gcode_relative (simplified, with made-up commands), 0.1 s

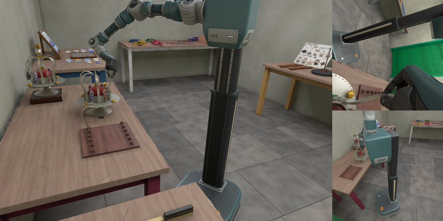R 213 -583 969, 49 30 -82, -45 89 6, 0, tips 16 39 124, 16 54 125, 7 45 63, -10 43 56, -22 42 51. Base. Camera 1093 364 1308, -77 -49 -40, -55 84 3

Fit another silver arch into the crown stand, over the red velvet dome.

G91 G1 X0.7 Y0.9 Z-0.4
